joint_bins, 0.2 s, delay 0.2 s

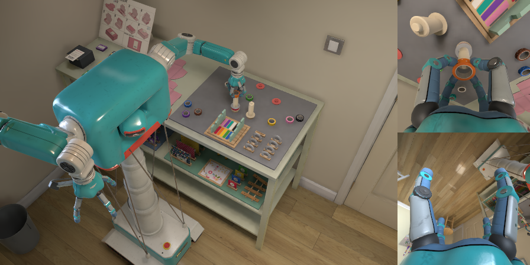R joints 5 146 7 108 -33 83 107, 317 -385 509, 0 0 -100, 0 100 0, 126, tips 0 -73 123, 72 0 123, 0 72 123, -72 0 123. L joints -30 61 24 111 -114 92 -90, 213 588 131, 0 0 -100, 1 -100 0, 34, tips 0 25 122, 24 0 122, 0 -23 122, -24 0 122. Torso joints 591. Base. Camera 913 -646 1443, -40 52 -75, 81 58 -3

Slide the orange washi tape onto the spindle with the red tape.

128 128 128 128 128 128 128 255 128 128 128 128 128 128 128 128 128 128 128 128 130 125 121 124 123 122 126 38 128 128 128 128 128 128 128 128 128 128 128 128 128 128 128 128
